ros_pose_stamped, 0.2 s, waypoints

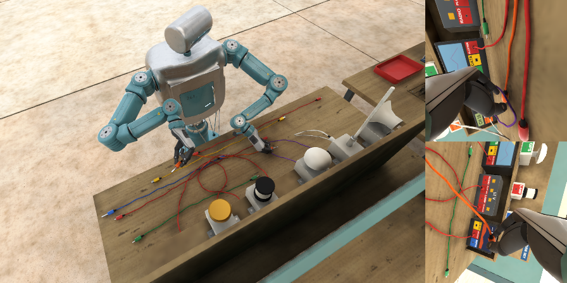R 518 -253 226, 42 -67 -61, 84 54 0, 4, tips 15 33 124, 16 58 126, 7 45 63. L 544 204 25, 21 76 -61, -96 27 0, 14, tips 15 -26 124, 15 -67 125, 7 -44 74. Base. Camera 1001 -297 995, -54 22 -81, 47 88 -7
right_pose: {position: {x: 0.5180, y: -0.2528, z: 0.2256}, orientation: {x: 0.433, y: 0.787, z: -0.211, w: 0.385}}
right_gripper: {position: 0.0037}
right_thumb: {thumb_x: 0.0154, thumb_y: 0.0326, thumb_z: 0.1243}
right_index: {index_x: 0.0157, index_y: 0.0580, index_z: 0.1259}
right_middle: {middle_x: 0.0066, middle_y: 0.0448, middle_z: 0.0635}
left_pose: {position: {x: 0.5444, y: 0.2042, z: 0.0247}, orientation: {x: -0.544, y: 0.715, z: 0.266, w: 0.350}}
left_gripper: {position: 0.0140}
left_thumb: {thumb_x: 0.0148, thumb_y: -0.0264, thumb_z: 0.1242}
left_index: {index_x: 0.0149, index_y: -0.0671, index_z: 0.1254}
left_middle: {middle_x: 0.0065, middle_y: -0.0437, middle_z: 0.0743}
base: {forward: 0.0000, left: 0.0000, turn_left: 0.000}

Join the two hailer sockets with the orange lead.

right_pose: {position: {x: 0.5182, y: -0.2529, z: 0.2255}, orientation: {x: 0.433, y: 0.787, z: -0.211, w: 0.385}}
right_gripper: {position: 0.0000}
right_thumb: {thumb_x: 0.0157, thumb_y: 0.0405, thumb_z: 0.1222}
right_index: {index_x: 0.0172, index_y: 0.0494, index_z: 0.1226}
right_middle: {middle_x: 0.0066, middle_y: 0.0447, middle_z: 0.0641}
left_pose: {position: {x: 0.5430, y: 0.1999, z: 0.0147}, orientation: {x: -0.544, y: 0.715, z: 0.266, w: 0.350}}
left_gripper: {position: 0.0142}
left_thumb: {thumb_x: 0.0147, thumb_y: -0.0263, thumb_z: 0.1242}
left_index: {index_x: 0.0150, index_y: -0.0681, index_z: 0.1260}
left_middle: {middle_x: 0.0065, middle_y: -0.0436, middle_z: 0.0744}
base: {forward: 0.0000, left: -0.0001, turn_left: 0.000}
